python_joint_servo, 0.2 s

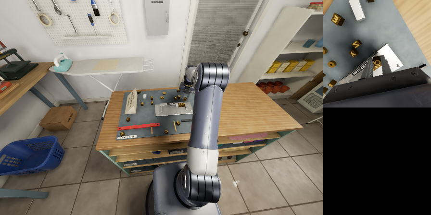R joints 11 48 63 0 69 13, 606 -107 78, 0 0 -100, -41 -91 0, 23. Torso joints 512. Base. Head -6 49. Camera 19 144 655, 66 -7 -75, -11 -99 0
arm.servo_j([0.195, 0.846, 1.093, 0.001, 1.204, 0.225])
arm.gripper.move(0.023)
torso.move(0.512)
base.move(0.000, 0.000, 0.000)
head.move(-0.111, 0.849)

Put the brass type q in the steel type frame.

arm.servo_j([0.165, 0.820, 1.135, 0.009, 1.192, -0.177])
arm.gripper.move(0.011)
